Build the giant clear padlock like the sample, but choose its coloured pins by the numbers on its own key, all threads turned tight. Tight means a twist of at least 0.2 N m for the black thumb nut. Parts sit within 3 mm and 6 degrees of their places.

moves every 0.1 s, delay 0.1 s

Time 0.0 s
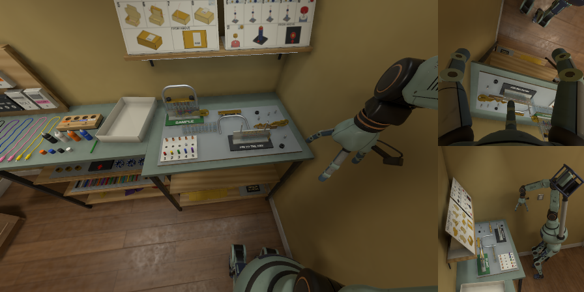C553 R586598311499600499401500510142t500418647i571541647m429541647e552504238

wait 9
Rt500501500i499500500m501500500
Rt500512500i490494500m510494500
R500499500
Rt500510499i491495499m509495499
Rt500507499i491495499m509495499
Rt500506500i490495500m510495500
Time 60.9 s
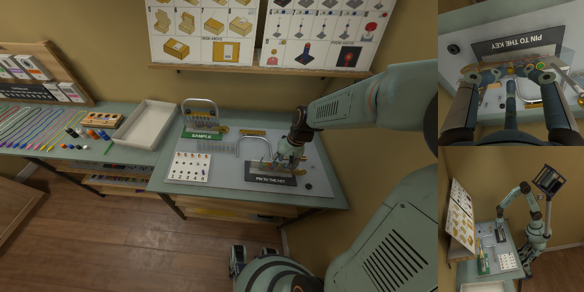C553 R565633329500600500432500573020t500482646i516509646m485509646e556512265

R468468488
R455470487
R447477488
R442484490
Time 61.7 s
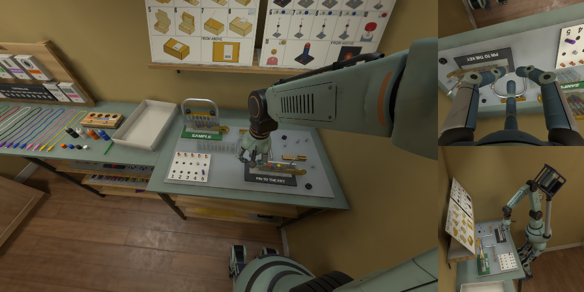C553 R526616321502600500432501573022t500481647i516509646m484510647e549507251

R441520505
R444525507
R446530509
R449535510
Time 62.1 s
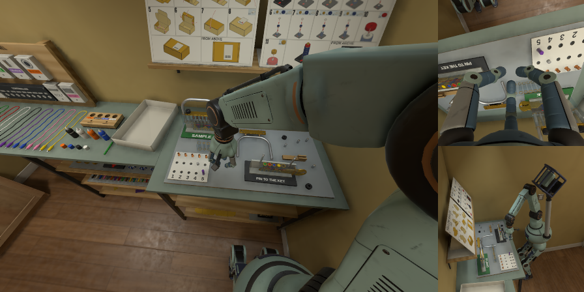C553 R498625323501600500432501573022t500481647i516509646m484510647e535514266

R458538510
R470537508
R483531505
R493523503
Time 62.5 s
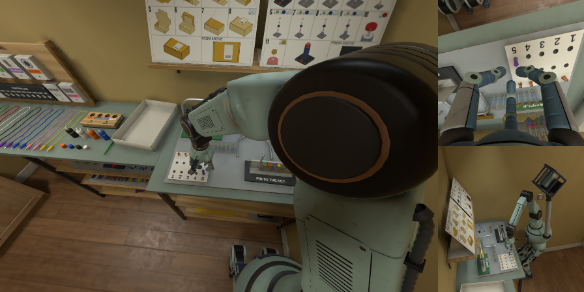C553 R483639326501600500432501573022t500481647i516509646m484510647e526521274

R499512501
hold
hold
hold
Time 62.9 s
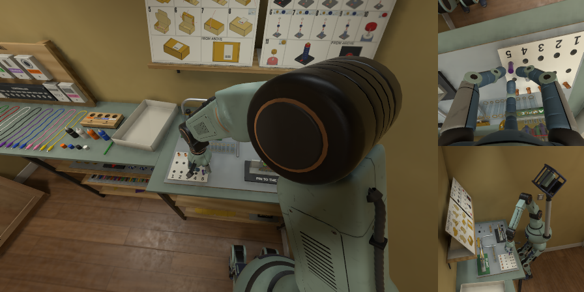C553 R481645327500600500432500573022t500481647i516509646m484510647e523524277

hold
R500507501
R501513501t500506500i497498501m505497500
R501515501
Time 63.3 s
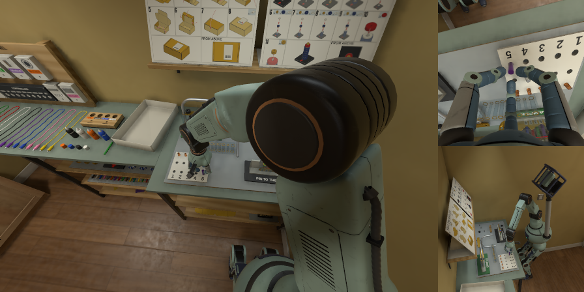C553 R481647327500600500432500573021t500481647i516509646m484510647e522525278

R500513500t500506499i496498500m505497499
Rt500502499i498499499m502498499
R500502500t500505498i494497497m506496497
Rt500508496i489494494m511494494
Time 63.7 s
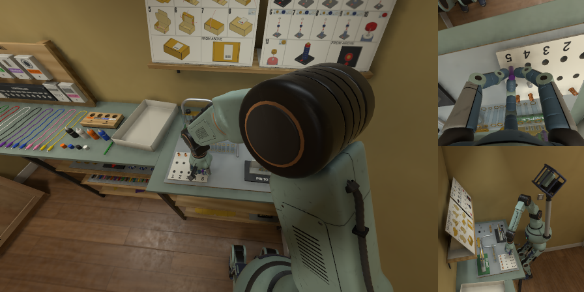C553 R481651327500600500432500573011t500488646i513507646m489507646e521527280

Rt500512494i485492491m515491491
Ri486492492
Rt500510495m513492492
R500498500
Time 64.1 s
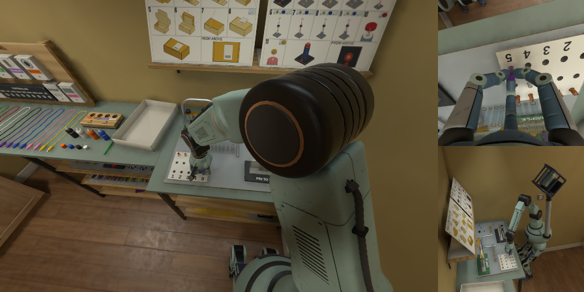C553 R481651328500600500432500573007t500490646i511506645m490505646e521527280

R500490500
R501481499
R507474497500501500500
R517469495500503500500
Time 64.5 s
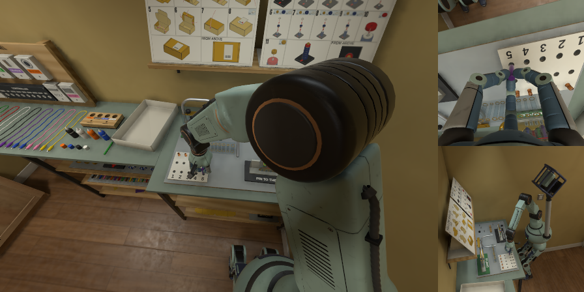C553 R482644327500600500432500574007t500490646i511506645m490505646e524523277

R531466492500504500500
R543466489499505500500
R552469489499507500500
R556475491500508499500
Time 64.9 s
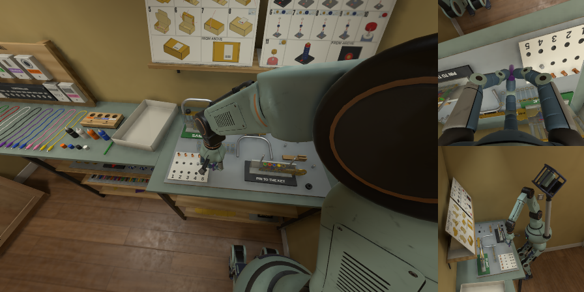C553 R500629323499600500439499579007t500490646i511506645m490505646e537513265

R559479493500508499500
R561483495499509499500
R562488498499509499500
R563492501500508499500m514493492
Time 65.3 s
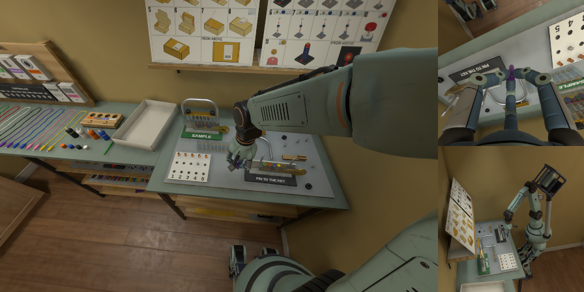C553 R522622321499600500448499585007t500490646i511506645m490505646e546509256

R563497503500508499500
R563501506499507499500
R562506511499506499500
R559509513500505498500
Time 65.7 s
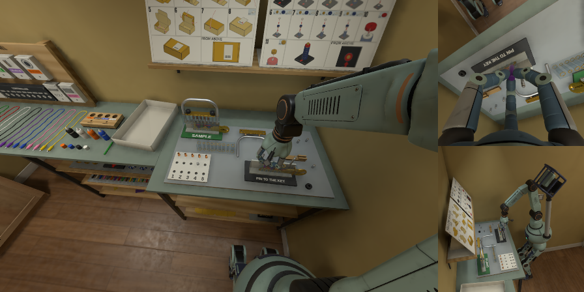C553 R553621323499600500458500591007t500490646i511506645m491505646e553508253

R549511513500503498500
R537512512
R522512509
R510511505
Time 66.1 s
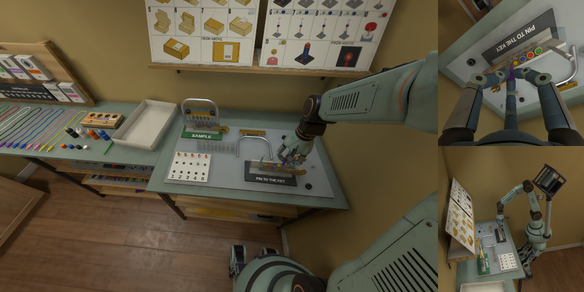C553 R569626328500600500461500592007t500490646i511506645m491505646e556510260

R503507501
hold
R500500500
hold
